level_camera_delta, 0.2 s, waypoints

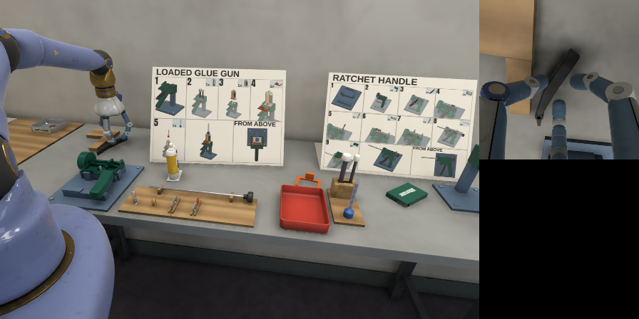R -424 423 868, -1 100 -1, 88 0 -48, 32, tips 0 -24 146, 21 12 146, -21 12 146. Base. Camera 443, 1 50 86, 100 -2 0

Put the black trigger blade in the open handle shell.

R500510501501500500502t500499501i501501501m500500501 B500500500
